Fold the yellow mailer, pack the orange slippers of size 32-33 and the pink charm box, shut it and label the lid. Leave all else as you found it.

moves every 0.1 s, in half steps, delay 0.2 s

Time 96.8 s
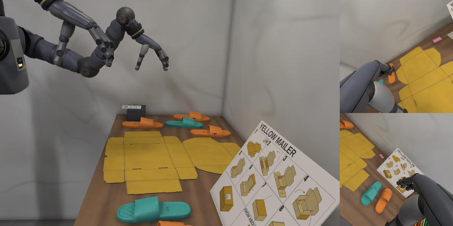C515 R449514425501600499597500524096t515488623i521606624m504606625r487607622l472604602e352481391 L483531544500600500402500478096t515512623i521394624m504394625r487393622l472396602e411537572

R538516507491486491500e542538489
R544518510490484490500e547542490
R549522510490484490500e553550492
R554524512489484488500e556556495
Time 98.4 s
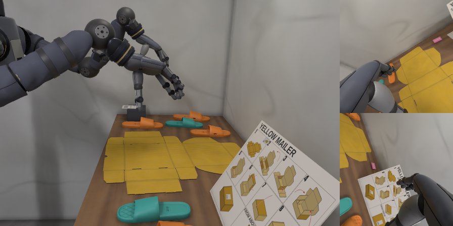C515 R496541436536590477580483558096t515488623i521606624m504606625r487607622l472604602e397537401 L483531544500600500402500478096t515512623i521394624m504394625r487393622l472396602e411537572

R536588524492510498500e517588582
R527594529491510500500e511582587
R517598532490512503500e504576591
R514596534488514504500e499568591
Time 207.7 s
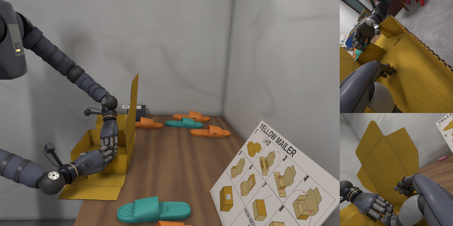C515 R438604493498515599594467507060t517511625i521586625m504586625r490587621l472588610e346576447 L440623534516599498500502600096t515511622i521399625m504394625r487393622l472396602e383553613

hold
hold
hold
Rt498498500
hold
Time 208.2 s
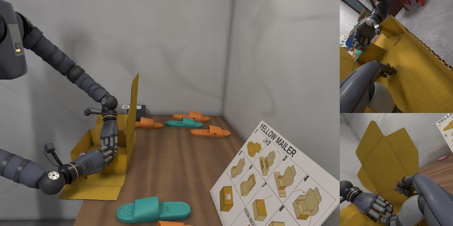C515 R438603493498515599594467507062t517509624i521586625m504587625r490587621l472588610e346576447 L440623534516599498500502600096t516511622i521399625m504394625r487393622l472396602e383553613

Rt498498500
hold
hold
hold
hold
hold
Li501510502
hold
Lt502498500
hold
hold
hold
hold
hold
Lt503498501
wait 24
Li500510502
hold
hold
hold
Li500509502
hold
hold
hold
hold
hold
hold
hold
hold
hold
Li501509502
hold
hold
hold
hold
hold
hold
hold
hold
hold
hold
Li500509502
hold
hold
hold
hold
hold
hold
hold
hold
hold
hold
hold
hold
hold
hold
hold
hold
hold
R500508504501502511500r498500500l500503499
R497506504502504520500t498498500i500501500r498501500l500504499
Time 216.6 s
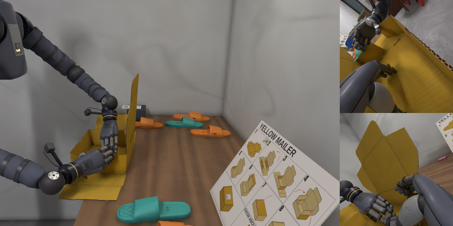C515 R438603493498515599594467507062t517509624i521586625m504587625r490587621l472588610e346576447 L440623534516599498500502600096t516511622i521400626m504394625r487393622l472396602e383553613

R496504502502504521500t499493500i500506500m500505500r498505500l500504499
R496502502502502520500t499496500i500504500m500503500r498503500 Li501509502
R498502501501502518500t499488500i500510500m500510501r498508500l501504498
R500502500501504518500t499494500i500504500m500504501r498505500l501504498
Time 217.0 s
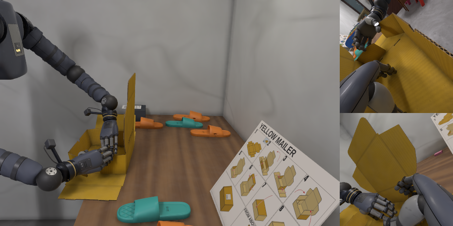C515 R437603493498515599597477505070t516505625i521590626m504590625r490590621l472592608e343575446 L440623534516599498500502600096t516510622i521400626m504394625r487393622l472396602e383553613

R500502500501502515500t500489499i500507500m500509500r497512500l502505498
R498502501500502513500t500495500i500505500l501505498
R497502499499500512500t500494499i500505500m500508500r495513499l500511494
R499504498500500509500i500504500m500504500l499508496
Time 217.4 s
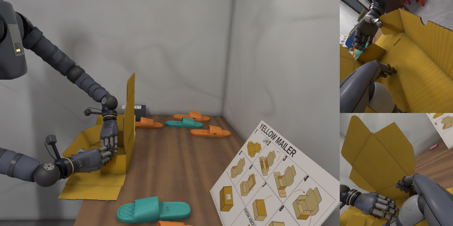C515 R436602494498514599599487504090t515494624i521598626m504598626r490599622l473596607e340574443 L440623534516599498500502600096t516510622i521400626m504394625r487393622l472396602e383553613

R500506500500500509500t500495498i500506498m500506499r494511497l498507496
R498506501500502509500t501497499i500504499m500503500r494507498l499501499
R498506501500502509500t500494497i500508496m500506497r493509496l499504497
R498506501500500509500i500506497m500504498r492507496l500503498
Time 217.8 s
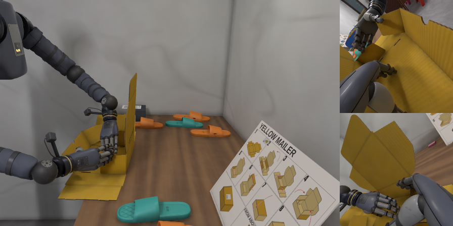C515 R435601494498514599600492504096t515489623i521603625m504606625r490611620l472605602e339573442 L440623534516599498500502600096t516510622i521400626m504394625r487393622l472396602e383553613

R499506503499500507500t500494496i500507496m500506496r492509494l500505497 Li500508502
R499508503t500495498r492506496l500507495
R497510504t500494497i500506497m500506497r492507495l500507494
R497510504499502507500t500495497i500506496m500506496r492507494l500510491
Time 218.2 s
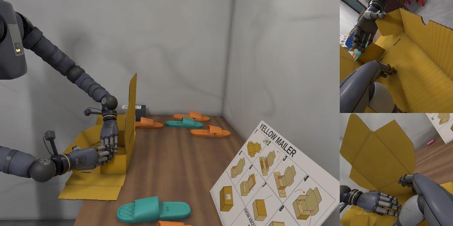C515 R433601494498514599600494503096t515482620i521612621m504612622r489619616l472608600e337572441 L440623534516599498500502600096t516510622i521400626m504394625r487393622l472396602e383553613

R497510504t499494496i500506496m500506496r491506494l500507494 Li501507501
R497510504500500504500t500497498r491504496l499506494 Li501506501
R497512504501500502500t499495497i500503497m500503498r491503497l499504496
R496514505t498496497l499504495
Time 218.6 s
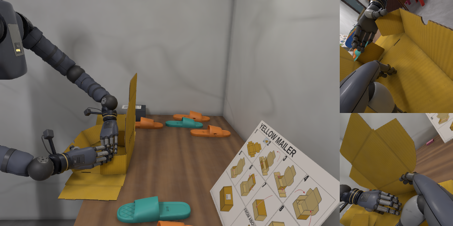C515 R432601495499514599600495502096t515475616i521619616m504619617r488625610l472617592e335572441 L440623534516599498500502600096t516510622i521399626m504394625r487393622l472396602e383553613

Rr493500499
Rt497498498i500501500r493499501l500501499 Li501507502
R501514502502500504500t497499499i500501500r497499501l500499501
Rt498506503i500497501m500498500r500496503 Li501508502
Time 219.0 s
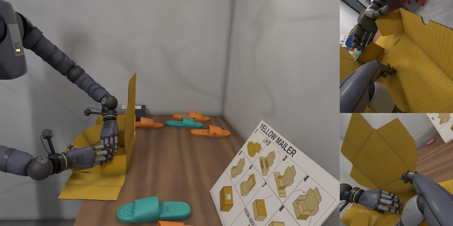C515 R431601496499515599600494502096t517471613i521621614m504621616r486627608l471620590e334572442 L440623534516599498500502600096t516510623i521399626m504394625r487393622l472396602e383553613

Rt499514507i500493503m500495501r501496503
Rt499516508i500492504m500495502 Li501507501
Rt498513506i500494503
Rt497508503i500496502
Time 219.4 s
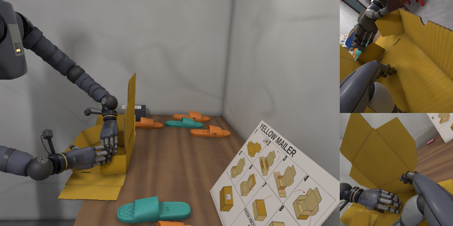C515 R431601496498515599600495503096t518481618i521616616m504618616r489624610l471619591e334572442 L440623534516599498500502600096t516510622i521400626m504394625r487393622l472396602e383553613

Rt497500499i499500500m500501499
Rt498494497i500503499m500503499 Li500509502
Rt498490496i500505498 Li500510502
Rt499490496i501505498m500503499
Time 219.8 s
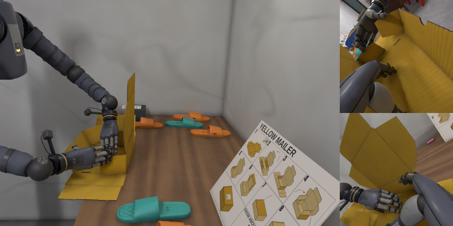C515 R431602496498514599600495502096t517488621i520613618m504617617r490624610l471619591e334572442 L440623534516599498500502600096t516510622i521399625m504394625r487393622l472396602e383553613

Rt499492496i500504498
Rt499494497m500502499
Rt498496498i500502499
Rt499497498
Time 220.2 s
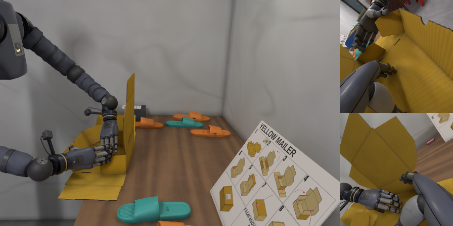C515 R431602496499514599600494502096t517478617i521618616m504620616r490624610l471619591e334572442 L440623534516599498500502600096t516510622i521399625m504394625r487393622l472396602e383553613

hold
Rt499498499i500501499
hold
Rm500501500
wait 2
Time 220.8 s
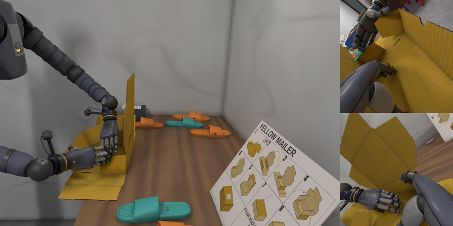C515 R431602496499514599600494502096t516473614i521620614m504621616r490624610l471619591e334572442 L440623534516599498500502600096t516510622i521399625m504394625r487393622l472396602e383553613

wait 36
R501510506504508498500t499500500e492500511
R499512510507514496500i500501499r497498502l500499501e482502521
R499512512507516496500i500500501r497497502e481502524
R502512508506516494500t497503502i500497503m500496503r497495504l501497503e487502523
R506512503506514494500i500498502m500499501r498495504e492504523
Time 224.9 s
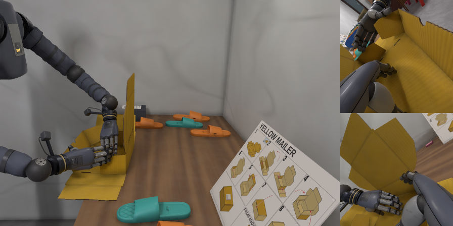C515 R431602497505511599600492496096t518473614i521621614m504621616r490624611l471618591e331572446 L440623534516599498500502600096t516511622i521400625m504394625r487393622l472396602e383553613

R509512500506512499500t496512505i500494502m500496501r498493505l501495504
R510510497504508500500t497526508i500488504m500493502l500496504
R509510495502504499500t497536508i500483505m500489503
R511508494501502497500t497529505
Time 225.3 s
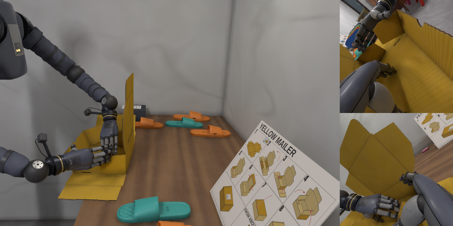C515 R432602498515507599598489486096t520481619i521616617m504618617r490618615l472613595e330572449 L440623534516599498500502600096t516511622i521399625m504394625r487393622l472396602e383553613

R511508494501502497500t498519501i500491503m500494502r497497502l500498501
R512506496501502497500t498514500i500487505m500489505r497494504l500495504
R513506495501502497500t498515499i500487505m500489505r497490505l500492506
R512506496499502498500t499514500i500488504m500489504
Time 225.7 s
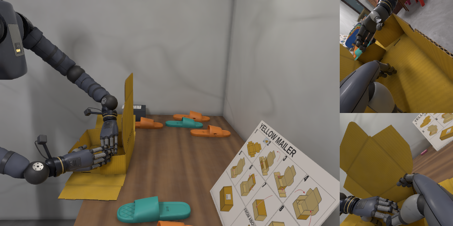C515 R433603497516507598598487485075t518514625i521600622m504608620r490615617l472611597e330573450 L440623534516599498500502600096t516511622i521400625m504394625r487393622l472396602e383553613

R510508497499502498500t500511500i500488502m500489501r498491502l500494504
R511508499499504498500t499497502i500496501m500495501
R511508499501504497500t499489502i500502500m499500500r498496500
R511506499500502496500t498484501i500507500m500503500r498497500l500499501
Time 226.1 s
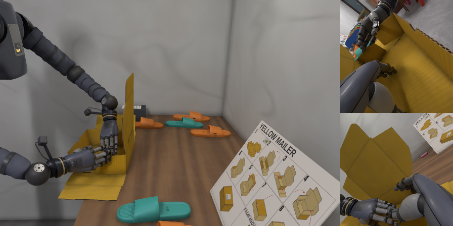C515 R434603496518507598597483484043t517531625i521584628m505594626r490606621l472603603e331574451 L440623534516599498500502600096t516511622i521399625m504394625r487393622l472396602e383553613

R512508501500502496500t498488499i500500499m500494500r498490501l500492504
R512510501500504496500t498482498i500504498m500498500r498490500l500494503
R509510500498504496500t498492499i500505499m500497499r497495500l501497502
R509510500499504494500t499515497i500494499m500494499r497496500l501497501
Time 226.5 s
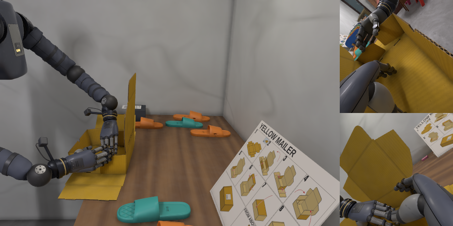C515 R436603496520506598596479482056t517518627i521587628m504592626r490599622l472599605e333575454 L440623534516599498500502600096t516511622i521400625m504394625r487393622l472396602e383553613

R509512500499504494500t499530494i500484499m500490498
R507510501500504496500t499526493i500483498m500492499
R507510501501504497500t499505498i500495499m500499500r498499500
Rt498486503i500505500m500504501
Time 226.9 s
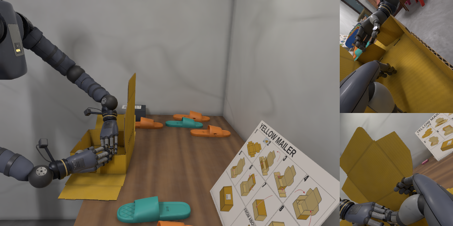C515 R437603496523507597594474479040t518527624i521580626m504584625r490592622l473592608e334575457 L440623534516599498500502600096t516511622i521400625m504394625r487393622l472396602e383553613

Rt497479504i500510501m500506501
Rt497480503i500509501
Rt497485501i500507500m500503500
Rt497488500m500503500
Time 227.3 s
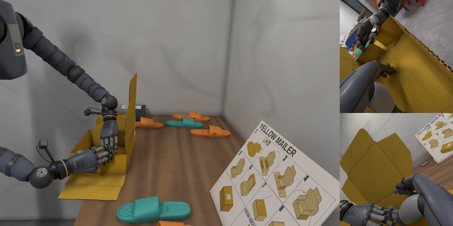C515 R438603496525506597593472478040t518527624i521579626m504585625r490591622l473591608e334576458 L440623534516599498500502600096t516511622i521399625m504394625r487393622l472396602e383553613

Rt497490500i500503500
Rt497491500i500503500
hold
Rt497493499
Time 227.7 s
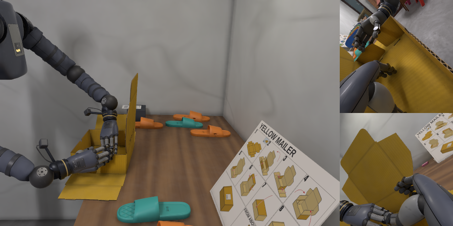C515 R438603496525506597593472478058t518514625i521586626m504588625r490591622l473591608e334576458 L440623534516599498500502600096t516511622i521399625m504394625r487393622l472396602e383553613

Rm500501500
hold
Rt496495500i500501500
hold
hold
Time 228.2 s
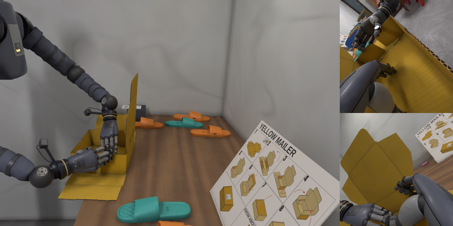C515 R438603496525506597594472478066t519508625i521589626m504589625r490591622l473591608e334576458 L440623534516599498500502600096t516511622i521399625m504394625r487393622l472396602e383553613

hold
hold
hold
hold
hold
Li501510502
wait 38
R504510500502500499500t496497499
R504510500501500497500t496496499i500501499m500501500r498501500
R506508499501498497500t496494499i500503499m500503500r498502500l500503499
R506508499503498496500t496493499i500504500m500504500r498503500 L499516510t501489504m500504500r500504500l500503502
R506508499503498496500t496491499i500505500m500504500r498504500l500504499 L499492512t500480503i500514501m500512500r500512500l500509505
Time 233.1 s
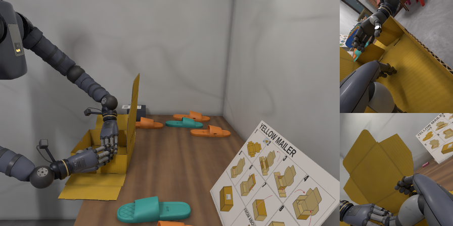C515 R438603496524506597593471479069t519507625i521590625m504591625r490592622l473592608e335576458 L440623534516599498500502600096t516511622i521399625m504394625r487393622l472396602e383553613

R505508502503498496500t496491499r497503500l500503499 L500460513t499483501i500513500m500512500r500512500
Rt495492499l499503499 L504422512t499492499i500508499m500512500r500511500l500509504
Rt495494499l499503499 L503398514500498500500t499496499i500500499m500512500r500511500l500509503
Rt495495499r496499500 L501394527497500499500i500504500m500505500r500505500l500509502
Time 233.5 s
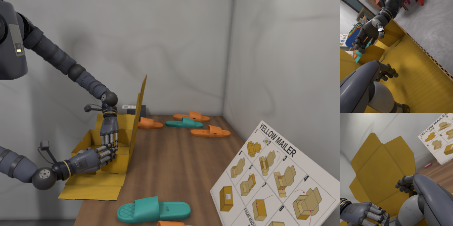C515 R439602496523505597593468480080t518500625i521595625m504594625r490597622l473596607e336576458 L440617536516599500499500600069t516493625i521413626m504406625r487405622l472404607e383551615

Rt495496499 L499404544494500501500t500497500m500505500r500505500e491454555
Rt495497499r496498500 L499424569485502501500t500493500i500504500m500502500r500503500
Rt495498499r496498500l500499500 L499444591477504499500t501477497i500511499m500506499r500503500
Rr496497500l500499501 L497456604472506499500t500495500i500504500m500502500
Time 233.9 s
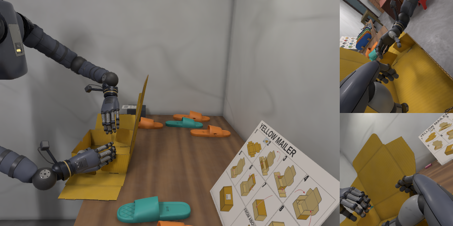C515 R439602496523504597593468480083t516497624i521595625m504594625r489598621l472598606e337576458 L440596543516599496499504600060t515490625i521416626m504415625r487414622l472414609e383543625

Rt495498499l500498501 L499460607472504499500t500508500i500497500
Rl501497502 L501466606474504498500
R501512497t496498499r496498500l501498501 L502472608474504498500
L504488609482504501500
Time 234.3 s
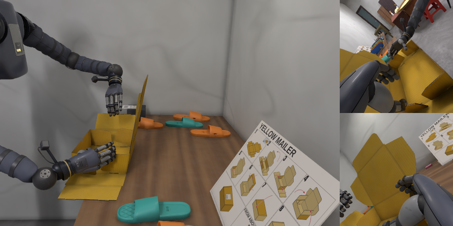C515 R439602497523504597592468480082t515498624i521595625m504594625r488596621l471597606e337576458 L439585564517596477503523597052t515485624i521419625m504417625r487416622l472414609e371538639

Rr496498501 L507504610e480486518
L510518606498500501500e491488512
Rl501499500 L511526605e498492505
Rt496498500 L510540599
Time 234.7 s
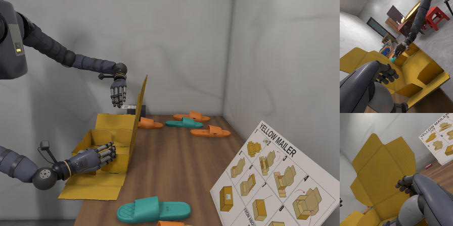C515 R439602496523504597592468480082t515498624i521595625m504594625r488596621l472597606e337576458 L440583588517593466505534594058t515489624i521417625m504417625r487416622l472414609e363536644

Rl501500500 L510550586
L507572546
Rl501502499 L503590510
Rt498499499 L502586492
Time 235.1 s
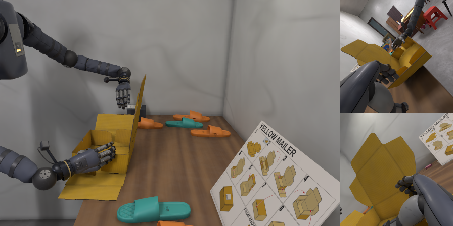C515 R439602496523504597592468480082t514497625i521595625m504594625r488595622l472595607e337576458 L443592607517592465505534594058t515490624i521417625m504417625r487416622l472414609e364536644

Rt498500499r496500500 L502564492
L502536495
Rt498498499l500502499
hold
